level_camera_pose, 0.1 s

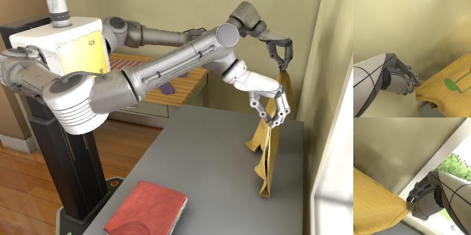R 222 387 597, 21 97 -9, 90 -23 -37, 0, tips 18 47 131, 24 63 135, 7 63 135, -11 58 131. L 365 386 947, 21 97 -9, -90 23 37, 0, tips 22 -66 127, 29 -57 135, 6 -49 131, -11 -52 131. Base. Camera 700, -3 53 85, 100 5 0
R555597399521597491590477463000t500500500i500500500m500500500r500500500 L591597487521597491410523537000t500500500i500500500m500500500r500500500 B500500500

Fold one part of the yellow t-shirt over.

R559591398523597491590476463000t502521490i498483493m500492497 L595591486523597490410525537000t500490493i493516493m500501499
